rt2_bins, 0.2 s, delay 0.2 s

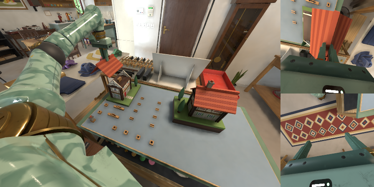R 229 -489 243, 1 -1 -100, 95 33 0, 110. L 461 604 298, 1 0 -100, -33 94 0, 11. Base. Head 39 42. Camera 140 53 536, 58 47 -67, 63 -77 0

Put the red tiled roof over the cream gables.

0 128 128 128 128 128 128 0 132 118 118 128 128 128 255 128 128 128 128 128
